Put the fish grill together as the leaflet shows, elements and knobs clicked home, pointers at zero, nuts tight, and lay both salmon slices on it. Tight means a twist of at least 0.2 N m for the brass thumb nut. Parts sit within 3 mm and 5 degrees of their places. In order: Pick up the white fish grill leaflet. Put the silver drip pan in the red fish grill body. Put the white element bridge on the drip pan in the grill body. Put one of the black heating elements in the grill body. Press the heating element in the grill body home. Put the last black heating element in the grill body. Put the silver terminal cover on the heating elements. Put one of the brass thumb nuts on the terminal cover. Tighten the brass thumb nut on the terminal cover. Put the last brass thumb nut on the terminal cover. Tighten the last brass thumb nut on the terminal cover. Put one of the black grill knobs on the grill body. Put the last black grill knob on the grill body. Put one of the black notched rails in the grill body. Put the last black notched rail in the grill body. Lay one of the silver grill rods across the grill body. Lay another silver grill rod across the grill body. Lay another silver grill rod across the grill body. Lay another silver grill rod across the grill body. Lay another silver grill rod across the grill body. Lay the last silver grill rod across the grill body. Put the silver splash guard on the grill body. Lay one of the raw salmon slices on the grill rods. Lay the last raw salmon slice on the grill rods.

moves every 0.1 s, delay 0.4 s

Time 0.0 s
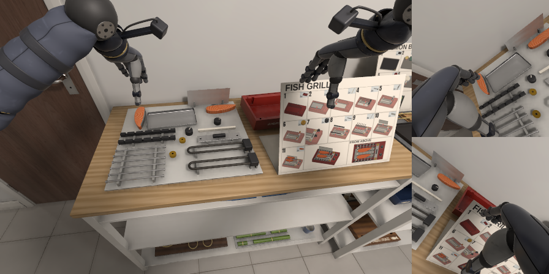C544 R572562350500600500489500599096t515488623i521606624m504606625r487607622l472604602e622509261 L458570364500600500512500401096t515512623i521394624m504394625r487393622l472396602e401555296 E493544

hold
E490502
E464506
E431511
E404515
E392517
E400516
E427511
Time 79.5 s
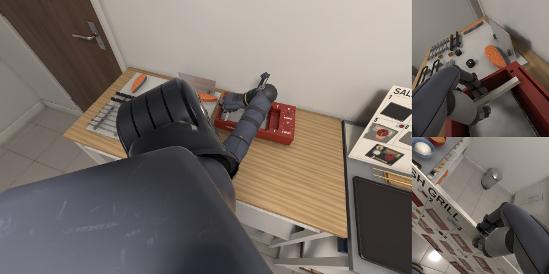C556 R619581169481598509589521460000t515539624i521554625m504550626r488548622l473550609e553507116 L531661394495597524594513469021t515471625i524435625m506435625r490459566l478461560e516629307 E573556

hold
Lt500494500i500505500m500505500
Lt500494500i500505500m500505500
Lt500495500i500505500m500505500
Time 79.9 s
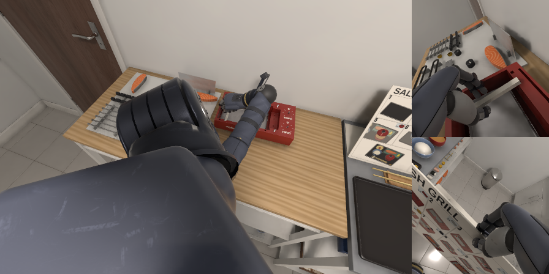C556 R619581169481598508589521460000t515539624i521554625m504550626r488548622l473550609e553507116 L531661394495597525594513470021t515471625i524435625m506435625r490459566l478461560e515630306 E573556

Lt500498500i499505500m500505500
Lt500495498i499502499m500502499r500500499
L500500500t501489496i499504498m500504497r500500497l501499498
Lt502483494i499505497m500506496
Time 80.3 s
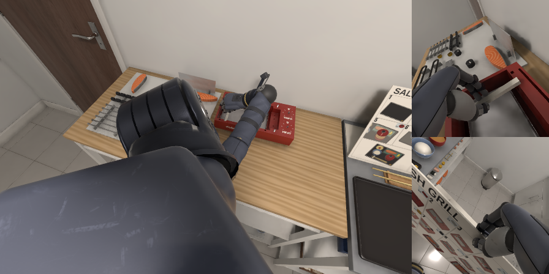C556 R619581169481598509589521460000t515539624i521554625m504550626r488548622l473550609e553507116 L531661394495597525594513470008t515464625i524441626m506441626r490459566l478461560e515630306 E573556

Rt499515495m500495498r500498499 Li499506497r500500497l501499497
Lt501485495i498507498m500507497r500500497
Ll500500498
Lr500500497l500500498
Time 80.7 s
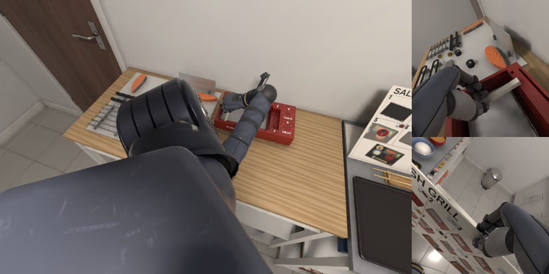C556 R619581169481598509589521460000t515539624i521554625m504550626r488548622l473550609e553507116 L531661394495597525594513470006t515463624i524442625m506442625r490459564l479460558e515630306 E573556

hold
Lr500499497l500499498
hold
Lm499508496r500499497l500499498
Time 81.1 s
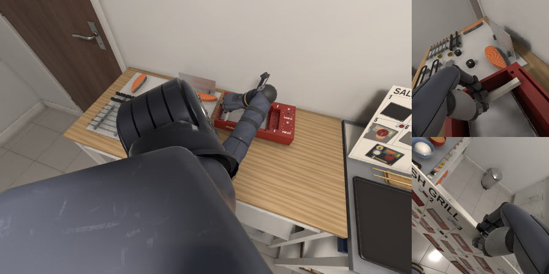C556 R619581169481598509589521460000t515539625i521554625m504550626r488547622l473550609e553507116 L531661394495597525594513470005t515462624i523442626m507442625r490459561l479460556e515630306 E573556

hold
L499500501500499500500
L499501501499498500500r500499499l500499499
L499501501499498500500
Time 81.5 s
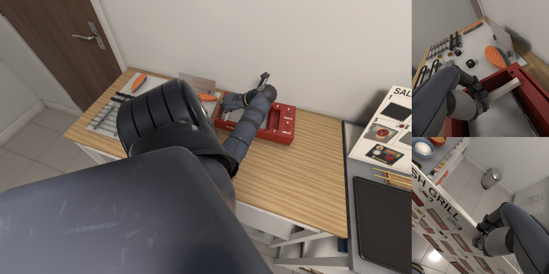C556 R619581169481598509589521460000t515539625i521554625m504550626r488547622l473550609e553507116 L531661394495597525594513470005t515462624i523442626m507442625r490459558l478459553e515630306 E573556

hold
L498501500499498500500
L498501501
hold
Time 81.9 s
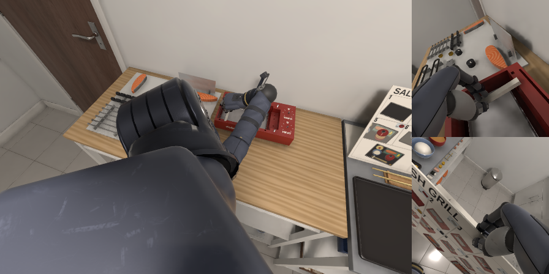C556 R619581169481598509589521460000t515539625i521554625m504550626r488547622l473550609e553507116 L531661394495597525595512471005t515462624i523442626m506442625r490458557l478458552e516629306 E573556

L499501501499499501500
L500500500499500501500
L500500500
hold
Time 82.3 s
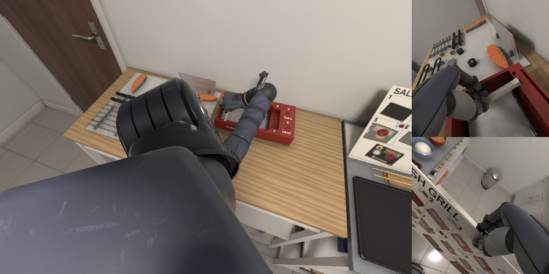C556 R619581169481598509589521460000t515539625i521554625m504550626r488547622l473550609e553507116 L530661395494597524596512473005t515462624i523442626m506442625r490458556l478458551e516629307 E573556

hold
L500500500498500500500
L501501501497500501500
L501502501496500502500
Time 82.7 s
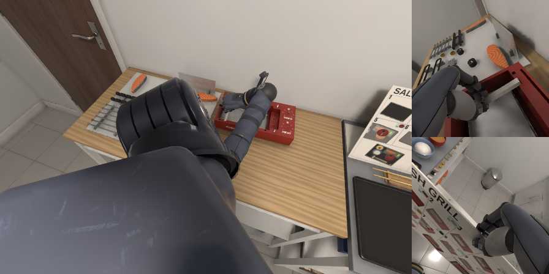C556 R619581169481598509589521460000t515539625i521554625m504550626r488547622l473550609e553507116 L530662395493597523595513473005t515462624i523442626m506442625r490458556l478458551e516629307 E573556

L500503501495500502500
L500504501495500502500
L501504501495500503500
L501503501495500504500
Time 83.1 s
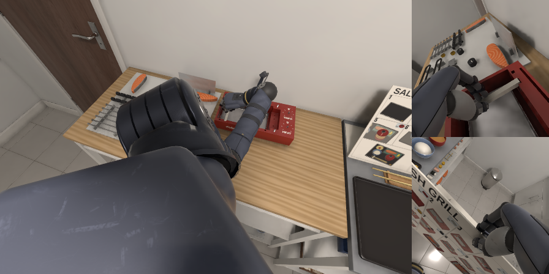C556 R619581169481598509589521460000t515539625i521554625m504550626r488547622l473550609e553507116 L530662395492598520595513473005t515462624i523442626m506442625r490458556l478458551e517628308 E573556

L501503501496500505500
L501503501497500505500
L501502501497499505500t502489496i500505498m499506497
L501501500499499506500t501496499i500502499m500502499
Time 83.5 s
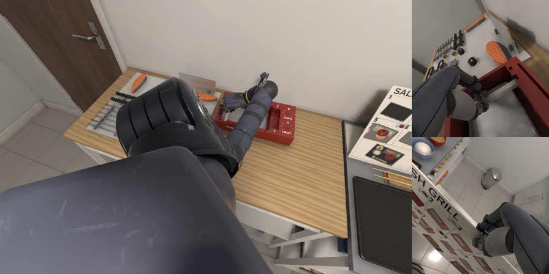C556 R619581169481598509589521460000t515539625i521554625m504550626r488547622l473550609e553507116 L530664395488599512595515471005t515462624i523442626m506442625r490458556l478458551e519627311 E573556

L501501500501500507500t500501500i500499500m500499500
L501500500t500502500i499498500m500498500
Lt500503500i499497500m500497500
Lt500504500i500496500m500496500
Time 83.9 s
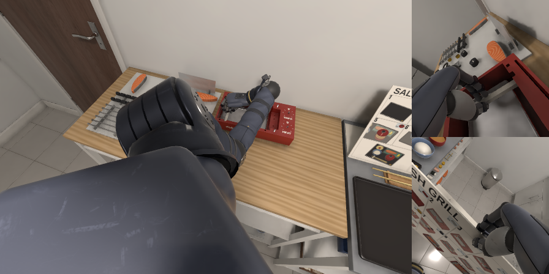C556 R619581169481598509589521460000t515539625i521554625m504550626r488547622l473550609e553507116 L531665395479597507593523471006t515463625i524442625m506442625r490458556l478458551e521624315 E573556

Lt500506500i500496500m500496500r500501502l500502503
Lt500504500r500502506l500501503
L499501500500500501500i500499500r500500505l500501504
Lr500501503
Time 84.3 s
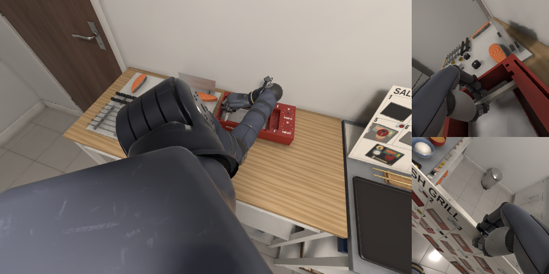C556 R619581169481598509589521460000t515539625i521554625m504550626r488547622l473550609e553507116 L531665395475596508592526471011t515465625i523440625m506439625r490458556l478458551e522624316 E573556

Lr500500502l501502504
Lr500500502
Lr500500502l501501503
Rt500515494i500492497m501494497r500499499 Lr500500502
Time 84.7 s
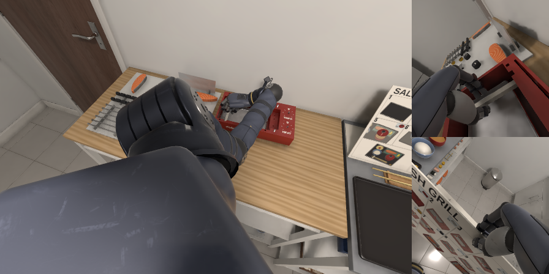C556 R619581169481598509589521460000t515539625i521554625m504550626r488547622l473550609e553507116 L531665395474596508592527471019t515470625i523436625m506436625r490459561l478459555e522624316 E573556

Lr500500502
Lr500500502
L500496500
L500489500
L500481500
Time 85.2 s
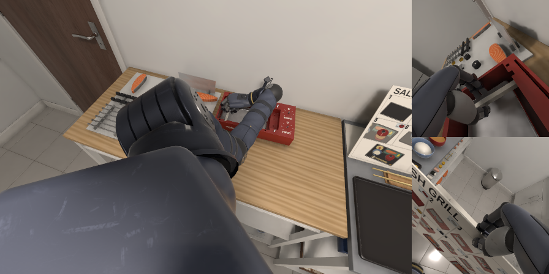C556 R619581169481598509589521460000t515539625i521554625m504550626r488547622l473550609e553507116 L531665395474596508592527471019t515470625i523436626m506436625r490459564l479461559e522624316 E573556

L500474500
L500474500
L499480500
L499488500500500500500
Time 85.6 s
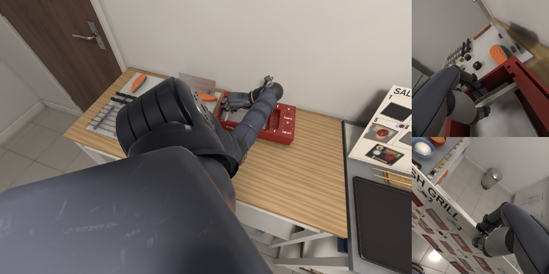C556 R619581169481598508589521460000t515539624i521554625m505550626r487547621l473550609e553507116 L531663395474596508592527471019t515470625i523436626m506436625r490459566l479461559e522624316 E573556

hold
hold
L500500500
hold
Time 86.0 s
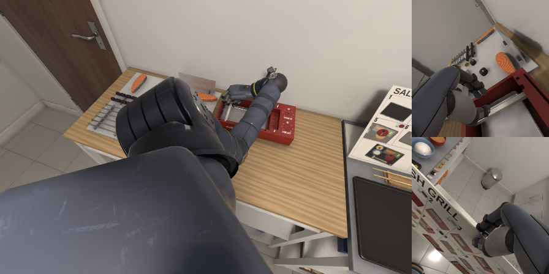C556 R619581169481598509589521460000t515539624i521554625m505550626r488547621l473550609e553507116 L531652395474596508592527471019t515470625i523436626m506436625r490459566l479461559e522623316 E573556

Lt500501500i500498500m500501500
Lt500510502i500487503m499508494
Lt500525502i498473502m499519476
Lt500535499i496467499m500517462
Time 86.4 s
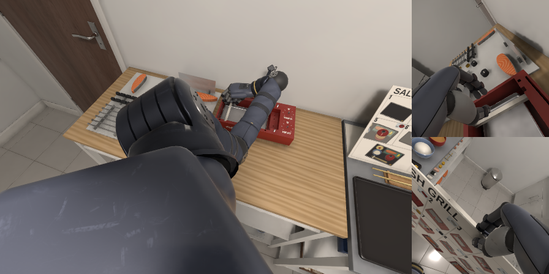C556 R619581169481598508589521460000t515539624i521554625m505550626r488547621l473550609e553507116 L531651395475596508592527471019t515470625i523436626m506436625r490459566l479461559e522623316 E573556

Lt500532496i492472495m501509461
Li494484496m501503477
hold
Lm500500495
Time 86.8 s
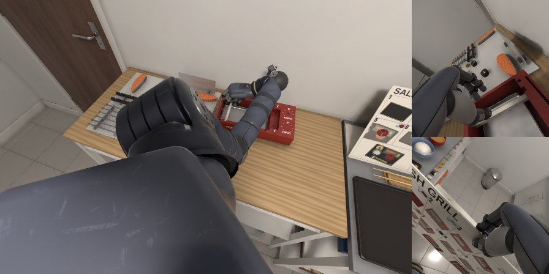C556 R619581169481598509589521460000t515539624i521554625m505550626r488547621l473550609e553507116 L531651395475596508592527471038t515487627i522416628m505452609r490459566l479461559e522623317 E573556

Rr499500500
L499498501t500486502i499508502
L499493501t500482502i499511502
L496490503500502500500i499512501
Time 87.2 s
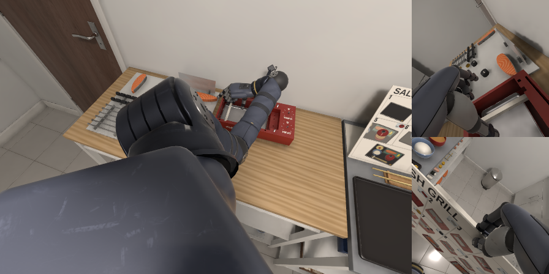C556 R619581169481598509589521460000t515539624i521554625m505550626r488547621l473550609e553507116 L531651395475596508592527471071t515512623i516394624m506457578r490459566l479461559e522623317 E573556

L491489506499504499500t500489500i500511500e499500499
L481492512497507499500t500489500i500510500e494502499
L471498519496511499500t500488500i500511500e478507505
L463502522496514499500t500496500i500511500e465510508
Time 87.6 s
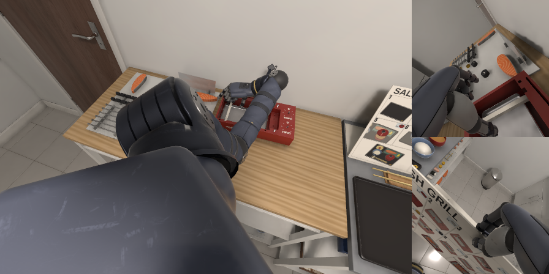C556 R619581169481598509589521460000t515539624i521554625m505551626r486548621l473550609e553507116 L530650395475596508592527471057t515501625i515402626m506456575r490459566l479461559e522623317 E573556

L461503522496517499500t500498500i500509500
L461504519496518498500t500498500
L463504515496518498500
L466503511496518498500t500501500
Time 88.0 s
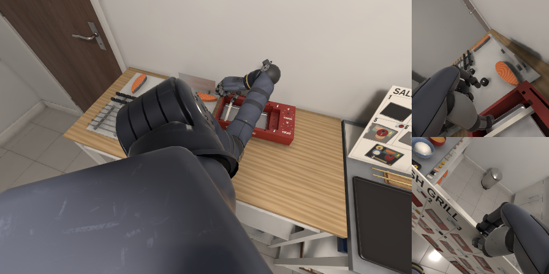C556 R619581169481598509589521460000t515539624i521554625m505551626r486548621l473550609e553507116 L523647400477597507589524460036t515487625i515416626m506456575r490459566l479461559e517625318 E573556

L468503507496517498500t501496499i501506499m500500499r500500499
L470503502496517498500t500498500i500501500m500501500r500501500
L472504499497518498500m500500501
L474504495497518498500m500500501
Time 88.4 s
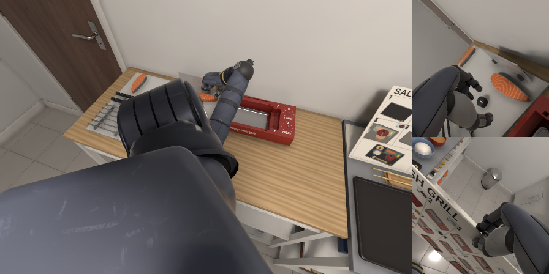C556 R619581169481598508589521460000t515539624i521554625m505551626r486548621l473550609e553507116 L506649408481598506575519437028t515484625i515424626m506456574r490459566l479461559e502628319 E573556

L476504491497518498500i500499500e464501485
Rr501499500 L478503487497518498500
L480503484497518498500
L483503480497518497500
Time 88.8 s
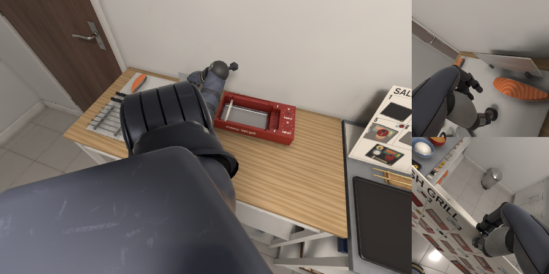C556 R619581169481598508589521460000t515539624i521554625m505551626r486548621l473550609e553507116 L493650410485599505556512418025t515482625i515426626m506457574r490460566l479461559e487630315 E573556

L485503476497518497500
L486504472498517497500
L488504469498517497500
L490504465498518497500
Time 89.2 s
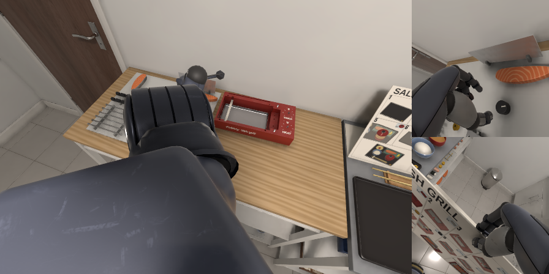C556 R619581169481598508589521460000t515539624i521554625m505550626r487548622l473550609e553507116 L483652405489599504531507405026t515482625i515425626m506457575r490460566l479461559e472631307 E573556

L492504461498518497500
L495504458498518497500
Rt500514495r500498499 L497504457498518497500e472480459
L498503461499515497500e468474465
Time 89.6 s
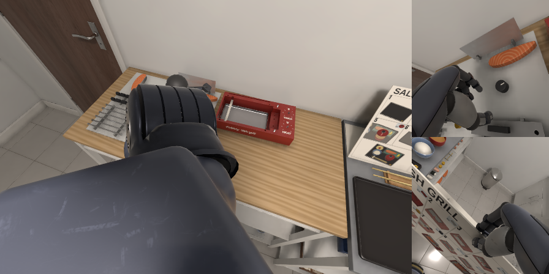C556 R619581169481598508589521460000t515539624i521554625m505550626r487548622l473550609e553507116 L478653392494600502504502400026t515482625i515425626m506457575r490460566l479461559e459629294 E573556

L499503469499511498500e469473475
L499502480499507499500e478479486
L500501492
L500501499499500499500
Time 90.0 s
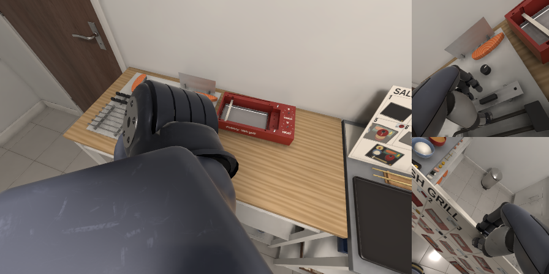C556 R619581169481598508589521460000t515539624i521554625m505550626r487548622l473550609e553507116 L476655374498600501477500403026t515482625i515425626m506457575r490460566l479461559e447622276 E573556

hold
hold
hold
L501510500e496497501
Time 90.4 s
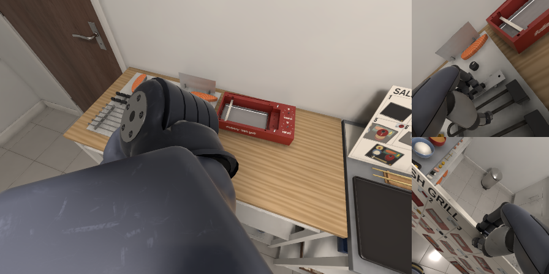C556 R619581169481598509589521460000t516539624i521554625m505550626r487547621l473550609e554507116 L475655365500600501466501406026t515482625i515425626m506457575r490460566l479461559e438614269 E573556

L501519500e492493502
L501521500e491492503
L501520500e492493503
L500517500
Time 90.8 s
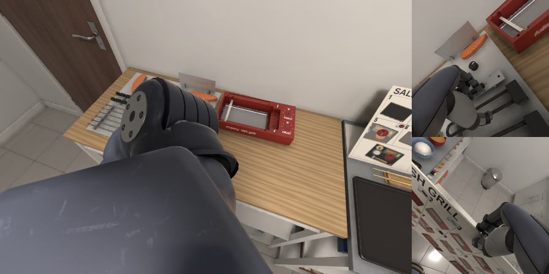C556 R619581169481598509589521460000t516539625i521554625m505550626r487547621l473550609e553507116 L475656365501600500466500406026t515482625i515425626m506457575r490460566l479461559e437613269 E573556

L499512500t500495500i500505500
L500507499t500494500i500506500
L500503500t500494500i500506500
Lt500495500i500501500
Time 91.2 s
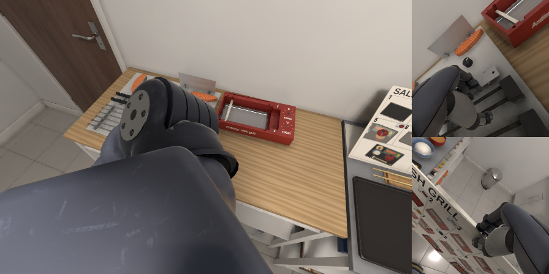C556 R619581169481598509589521460000t516539625i521554625m505550626r487547621l473550609e553507116 L476664365500600500466500406026t515482625i515425626m506457575r490460566l479461559e434611270 E573556

Lt500496499i500505499m500500499
Lt501492498i501509498m500500497r500499498l500500498
Lt501490497i501512497r500500497
Lm500500497r500500497l501500497
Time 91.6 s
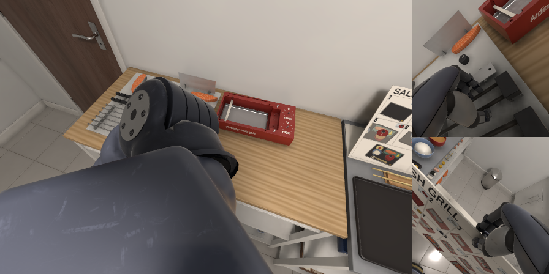C556 R619581169481598509589521460000t516539625i521554625m505550626r487547621l473550609e553507116 L476668365500600500466500406020t515477625i515429626m506457575r490460566l479461559e434611270 E573556

Lt501489498m500500497r500500497
L500499500m500500497r500500497l501499498
L500495500m500500497r500500497l500500498
Rt499515495 L500490500
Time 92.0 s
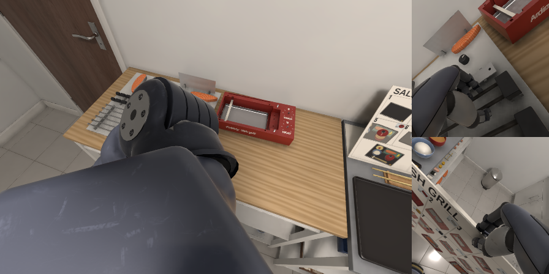C556 R619581169481598508589521460000t516539625i521554625m505550626r487547621l473550609e553507116 L476668365500600500466500406018t515476624i515430625m506457572r490460564l479461558e435611270 E573556

L500485500m500500497r500500497l500500498
L502479500
L510473503t500489498m500500497r500499498l500499498
L520471506
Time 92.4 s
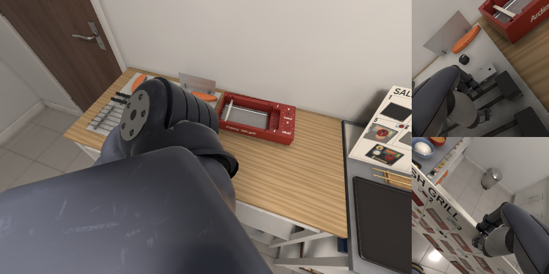C556 R619581169481598509589521460000t516539625i521554625m505550626r487547621l473550609e553507116 L476667365500600500466500406018t515476624i515430625m506456569r491460561l479460555e434611270 E573556

L535479511
L546488514m500499498r499499499l500499499
L551492516e513515545
L552494515500499500500e511508550
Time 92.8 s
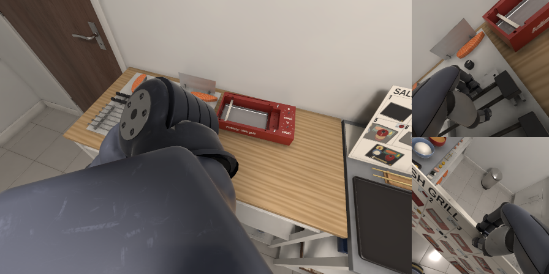C556 R619581169481598509589521460000t515539625i521554625m505550626r487547621l473550609e553507116 L478658365500600500466500406018t515476625i515431625m506456565r491460558l479460553e433610271 E573556

L550494514r500499499l500499499e522512545
L550493514500499500500e533517540
L551493514e538516538
L552494515e540512536
